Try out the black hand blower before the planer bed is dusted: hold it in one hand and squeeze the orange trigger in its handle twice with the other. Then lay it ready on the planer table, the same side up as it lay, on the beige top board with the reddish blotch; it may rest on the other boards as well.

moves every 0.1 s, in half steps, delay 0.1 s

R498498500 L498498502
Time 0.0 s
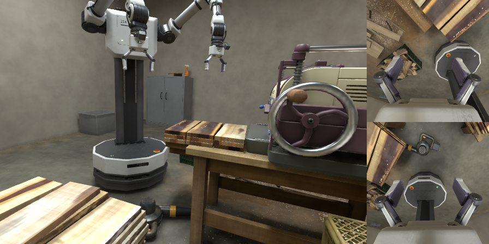C511 R453487452500600500409500460096e419379500 L544478528500600500408500460096e535358571

R497490494500496498500 L487500495
R494478487502490498500 L472506483
R493462475503482496500 L454512471
R492450465503476496500 L441518461
R493440455503472494500 L428522452
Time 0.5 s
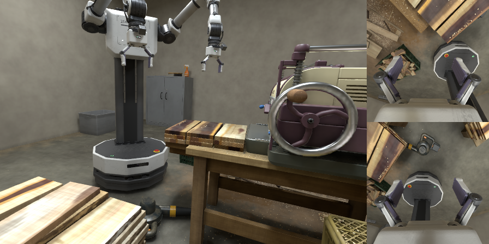C511 R452482449502600501413502452096e417378499 L538480523500600500408500460096e530357564

R492432451505468493500 L417526448500502502500
R492434453505468493500 L413530446
R493440457503470494500 L413534444
R494452466503476496500 L411538444498500504500
R495464476503482496500 L411540446499500506500
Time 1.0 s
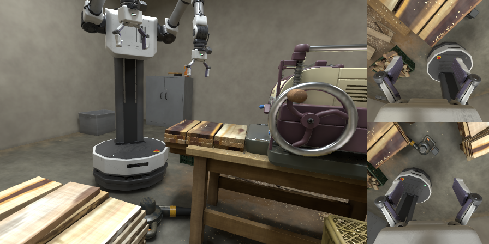C511 R451467436506600506429509430096e409376493 L517488509500600501408501461096e507361541

R496478486502490498500 L413544448499500506500
L413546450499500506500
L416550454499502508500
L418554455497502508500
L419562459497500510500
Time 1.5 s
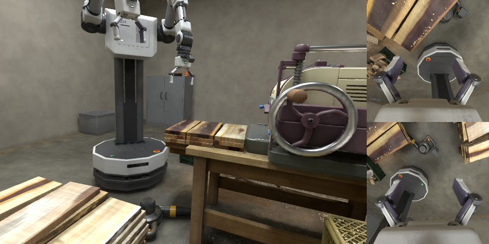C511 R450463433507599508434510426096e407377490 L495500496496600502408497461096e485372526

R498498502 L421566463497500510500
L424574469499502512500
L429580476497500512500
L433586482497500512500
L440588483495500513500
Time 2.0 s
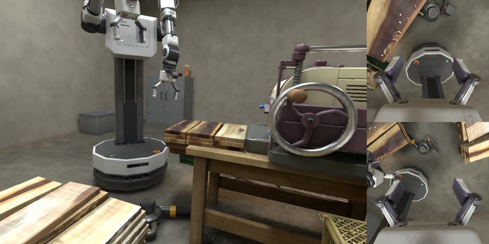C511 R450463433507599508433510426096e407377491 L476519488488599502408489461096e474391518

L442592483493500511500
L447594482491500505500
L455594481488500499500
L465594480485500496500
L478586481483498492500
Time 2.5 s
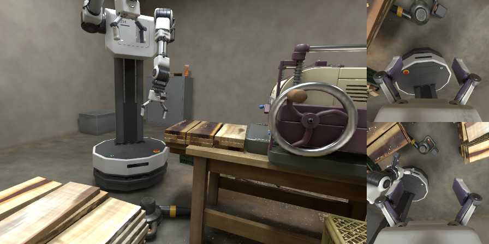C511 R450463433507599508433510426096e407377491 L462544483483599496409483463096e470415517

L488576481482498486500
L496558486482498486500
L501538490484498488500
L503520494
L502506498496498497500
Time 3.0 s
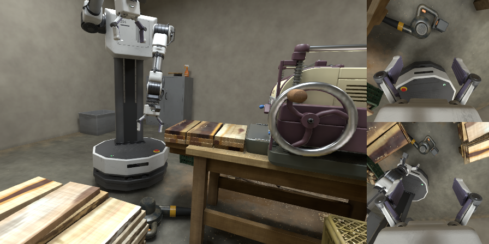C511 R450463433507599508433510426096e407377491 L460560479493598484408487463096e468433519

hold
hold
hold
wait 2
R499498506
R499496506 L500496502
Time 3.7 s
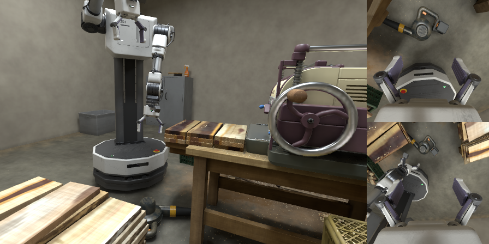C511 R450463433507599508433511426096e407377490 L460560479494598483408488463096e468434520

hold
hold
hold
hold
R498502504 L500502502
R498510504e500522496 L500510502e502518502
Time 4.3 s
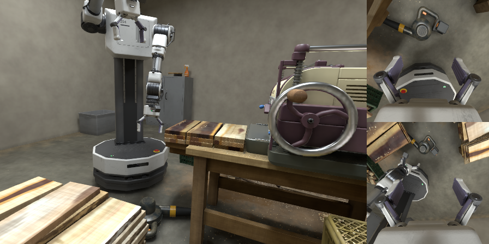C511 R450463434507599508433511426096e407376491 L460560479494598483408488463096e468434520

R500518502e500532496 L500518502e502526502
R500526502e500540496 L500526502e502534500
R500532502e500544496 L500532500e502538502
R498540504e500550496 L500540502e502548502
R498546502e499556494 L498546502e502554504
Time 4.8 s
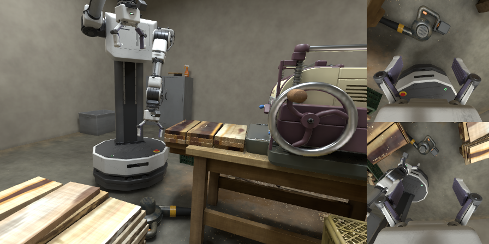C511 R450470434507599508433511426096e407382491 L460567479494598483408488463096e468440520

R498550502e501558494 L498550502e502558504
R500548502e499558494 L500548502e502556504
R500544502e500554496 L500544502e502552504
R500538502e500550496 L500538500e502546502
R498538504e500550496 L500538502e502546502
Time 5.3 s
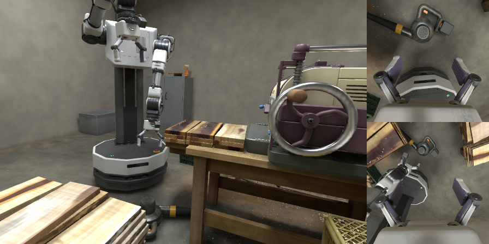C511 R450482434507599508433511426096e407394490 L460580479494598483408488463096e468453520

R498540504e500550496 L500540500e502546502
R498540502e500552496 L498540502e502546502
R500536502e500550496 L498536502e500544500
R500536502e500550496 L500536502e502542500
R500540502e500552496 L500540500e502548502
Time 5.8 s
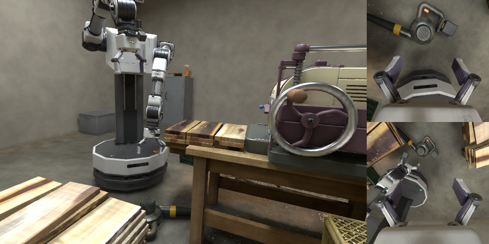C511 R450493434507599508433511426096e407405490 L460590479494598483408488463096e468463520

R498542502e500552496 L500542500e502550502
R498540502e500550496 L500540500e502546502
R498538504e500550496 L500538502e502546502
R500538502e500550496 L500538502e502544502
R500538502e500550496 L498540502e502546502
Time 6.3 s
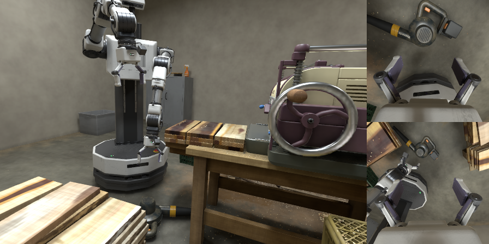C511 R450503434507599508433511426096e407415490 L460601479494598483408488463096e468474520

R500538502e500550496 L498540502e502546502
R498538502e500548496 L500538502e502546502
R498536502e500546496 L500534500e502542500
R498536502e500546496 L500534500e502542500
R500536504e500548498 L498536500e500544500
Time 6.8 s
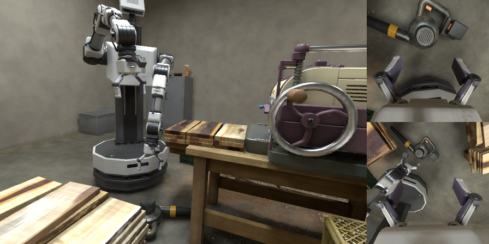C511 R450514434507599508433511426096e407426490 L460611479494598483408488463096e468485520

R500540504e500552496 L500542502e502548502
R500540502e500552496 L500540502e502546500
R498540502e500552496 L500540502e502546502
R498540502e500550496 L500540500e500546502
R500540502e500550496 L500540500e502548502
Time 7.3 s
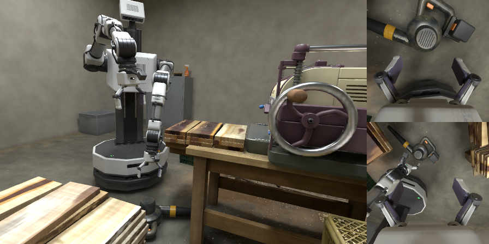C511 R450524434507599508433511426096e407436490 L460622479494598483408488463096e468495520

R500540502e500550496 L500540500e502546502
R498540502e500550496 L500540502e502548502
R498538502e500548496 L498538502e500544500
R500538502e500550496 L500538502e500544502
R500538502e500550496 L500538500e502546502
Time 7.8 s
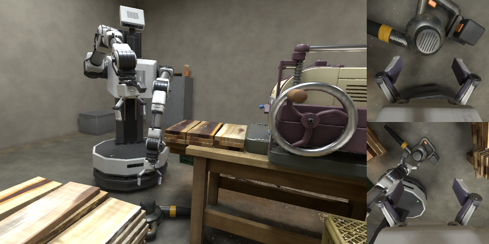C511 R450535434507599508433511426096e407447490 L460632479494598483408488463096e468506520

R500538502e500548496 L500538500e502544502
R498536502e500546496 L498536500e500542500
R498532502e500546498 L498532502e500538498
R500526502e498542498 L500526502e500530496
R500518502e500534498 L500518500e500524498
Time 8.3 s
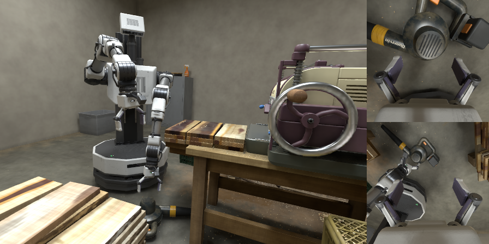C511 R450545434507599508433511426096e407457490 L460642479494598483408488463096e468516520

R500510502e500524496 L500512500
hold
hold
hold
hold
L500502496500506500500
